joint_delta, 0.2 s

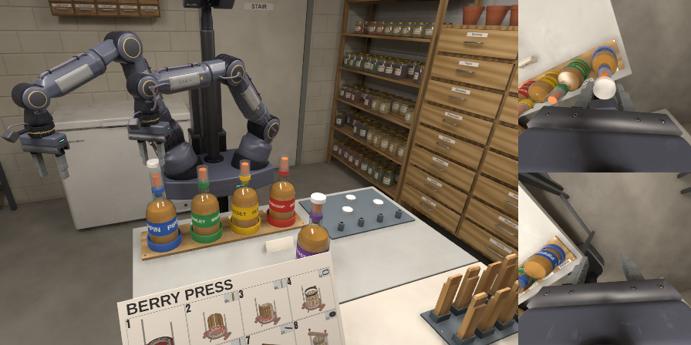R joints -18 9 -75 91 -3 70 -25, 280 -542 1031, 0 0 -100, -49 -87 0, 60. L joints -62 59 -1 51 -8 88 34, 337 -262 1056, 0 0 -100, -48 -88 0, 41. Torso joints 492. Base. Camera 1269 -270 1447, -84 32 -43, 34 94 2

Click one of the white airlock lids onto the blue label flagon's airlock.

L502502500523499475501494 B500500500
